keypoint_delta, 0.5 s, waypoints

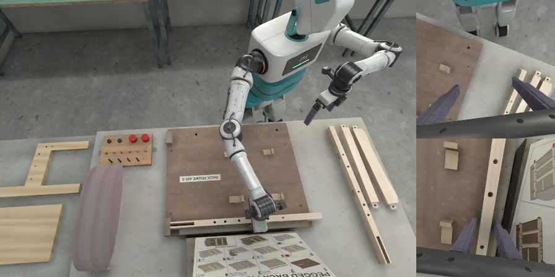R 184 1046 168, 0 100 0, 6 0 -100, 43. L 488 857 583, 0 100 0, 84 0 54, 128. Base. Camera 1911, 0 88 48, 100 0 0

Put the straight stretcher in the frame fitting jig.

R509336554555501458503492476 B500500500
